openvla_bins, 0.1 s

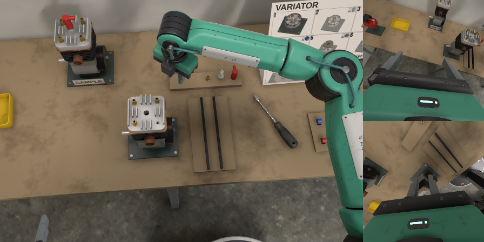R -15 -127 973, 0 37 93, 83 51 -20, 26. L -349 225 720, -15 -47 87, 98 -18 7, 110. Base. Camera 1113, -1 -37 -93

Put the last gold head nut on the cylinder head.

141 123 141 128 116 99 61 128 128 128 128 128 128 255 128 128 128
